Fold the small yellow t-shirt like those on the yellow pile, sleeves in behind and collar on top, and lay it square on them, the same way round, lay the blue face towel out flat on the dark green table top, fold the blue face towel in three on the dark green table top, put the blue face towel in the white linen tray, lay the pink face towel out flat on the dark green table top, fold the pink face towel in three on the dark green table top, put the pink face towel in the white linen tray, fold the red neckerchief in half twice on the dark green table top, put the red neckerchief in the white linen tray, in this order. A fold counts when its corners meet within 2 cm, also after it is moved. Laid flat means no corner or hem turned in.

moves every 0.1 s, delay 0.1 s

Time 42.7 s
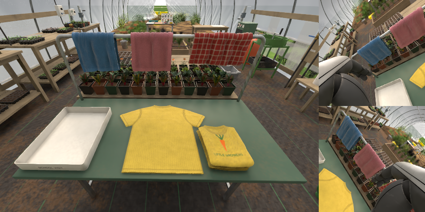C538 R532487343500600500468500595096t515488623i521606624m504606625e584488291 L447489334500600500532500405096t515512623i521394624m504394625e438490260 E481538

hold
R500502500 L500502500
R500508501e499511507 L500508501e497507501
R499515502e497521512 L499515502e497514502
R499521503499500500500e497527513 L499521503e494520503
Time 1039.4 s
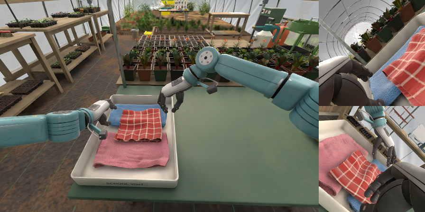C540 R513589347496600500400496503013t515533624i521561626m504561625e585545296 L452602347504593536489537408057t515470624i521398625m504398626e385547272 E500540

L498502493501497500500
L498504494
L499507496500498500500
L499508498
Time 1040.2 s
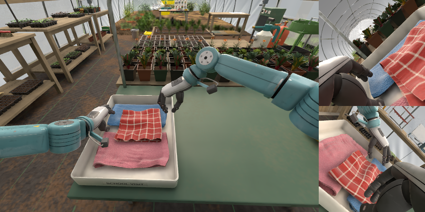C540 R513589347496600500400496503013t515533624i521561626m504561625e585545296 L451606344502593537493537407057t515470624i521398625m504398626e385550271 E500540

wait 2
L500500501
L500500502
L500500503
L500500504
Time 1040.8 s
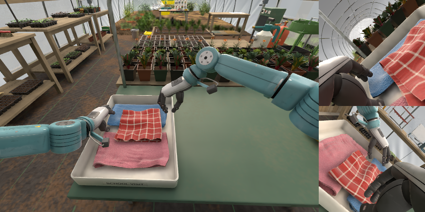C540 R513589347496600500400496503013t515533624i521561626m504561625e585545296 L451606344502593537494537407057t515470624i521398625m504398626e385550271 E500540

L500500504
L500500504e501496502
L499500504
L500500504500501500500
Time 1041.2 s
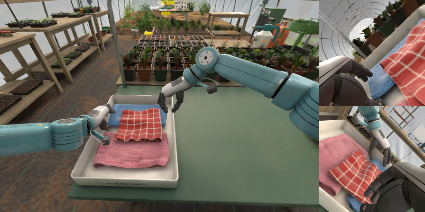C540 R514589347496600500400496503013t515533624i521561626m504561625e585545296 L451606346502593537494537407057t515470624i521398625m504398626e386550272 E500540

L500501504
L500500504
hold
L500500501
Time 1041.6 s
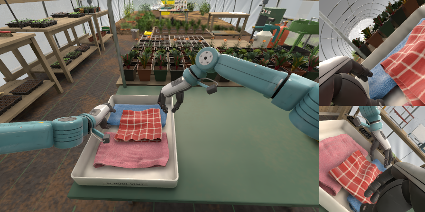C540 R513589347496600500400496503013t515533624i521561626m504561625e585545296 L451607347503593537493537407057t515470624i521398625m504398626e386549272 E500540

L500500501
hold
hold
L500499500501500500500
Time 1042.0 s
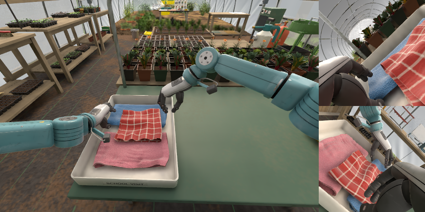C540 R513589347496600500400496503013t515533624i521561626m504561625e585545296 L451607348503593537493537407057t515470624i521398625m504398626e386549273 E500540

L500498500
L500497500501500500500
L500496500502500500500
L500496501
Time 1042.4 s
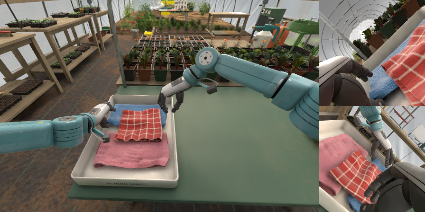C540 R513589347496600500400496503013t515533624i521561626m504561625e585545296 L451605348503592539493539408057t515470624i521398625m504398626e386549272 E500540

L500496501502499499500
L501496501
L501496501501500500500
L501496502501501500500
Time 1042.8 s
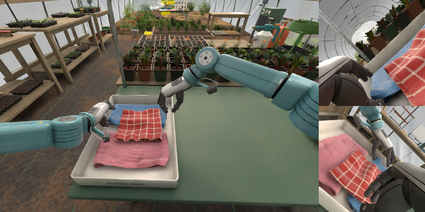C540 R513589347496600500400496503013t515533624i521561626m504561625e585545296 L451604348503591541494541409057t515470624i521398625m504398626e386550272 E500540

L501496502501501500500
L500496502
L501497502500501500500
L501498502
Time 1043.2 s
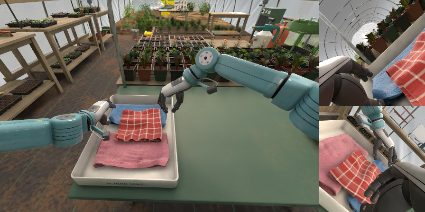C540 R513589347496600500400496503013t515533624i521561626m504561625e585545296 L451602349503591542493542409057t515470624i521398625m504398626e386549272 E500540

hold
L500499501
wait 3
Li501491497
Li502493498
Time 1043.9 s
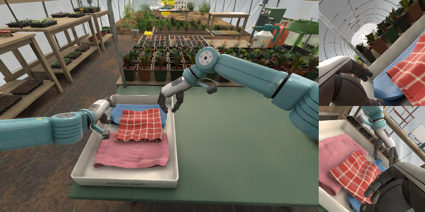C540 R513589347496600500400496503013t515533624i521561626m504561625e585545296 L451602350504591542492542410057t515470624i521398625m504398626e386549272 E500540

Li502493497
Li501493497
Li501491496
Li501491495
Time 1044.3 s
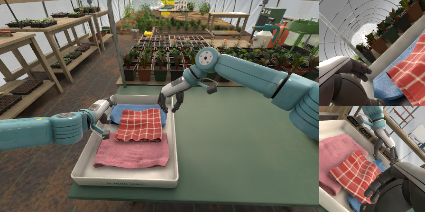C540 R513589347496600500400496503013t515533624i521561626m504561625e585545296 L451602350504591542492542410062t515470625i523389622m504398626e386549272 E500540

Li501494496
Li501494496
hold
Li500493496
Li500493496
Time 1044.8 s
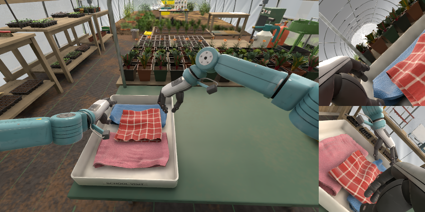C540 R513589347496600500400496503013t515533624i521561626m504561625e585545296 L451602350504591542492542410065t515470625i524381618m504398626e386549272 E500540

Li500494496
Li501494496
L501500501500499501500i501494496
L501500502499497501500
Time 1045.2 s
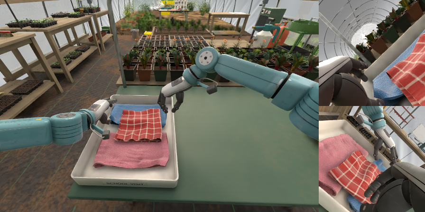C540 R513589347496600500400496503013t515533624i521561626m504561625e585545296 L451602350503591542492542410069t515470625i525375614m504398626e386549272 E500540

L501500503497495501500i500494495
L501500504496494502500i500494495
L502500504496493503500i500494495
L502501504495493502500i501494495
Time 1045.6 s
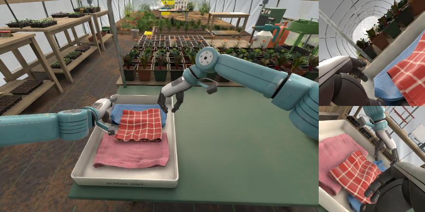C540 R513589347496600500400496503013t515533624i521561626m504561625e585545296 L452602351498593538498538407072t515470625i525369610m504398626e389548275 E500540

L502501504495493502500i501495495e512494512
L501500504496494502500i501495495
L501501504495494502500
L501501504495494502500i500495495
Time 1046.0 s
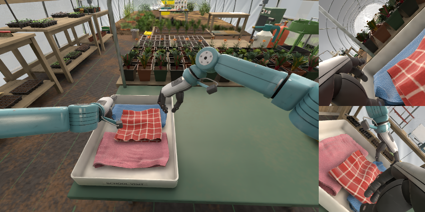C540 R513589347496600500400496503013t515533624i521561626m504561625e585545296 L452602352492595531506531405074t515470625i526364605m504398626e394546280 E500540

L501501504495494502500i500497497
L501501503495494501500
L501501503495494501500
L501501503495495501500i500501500
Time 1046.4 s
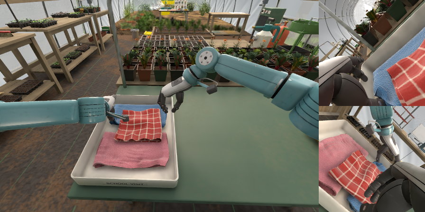C540 R513589347496600500400496503013t515533624i521561626m504561625e585545296 L452603354488597523515524404076t515470625i526360602m504398626e398546284 E500540

L501501502496496501500
L501501501498497501500i500501501
hold
hold
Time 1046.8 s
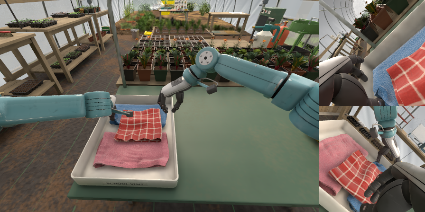C540 R513589347496600500400496503013t515533624i521561626m504561625e585545296 L453603354485597517519520404075t515470624i526361602m504398626e402545286 E500540

hold
L500502500498500500500
L499503501497500500500
L500503501496499499500
L500504501495499499500
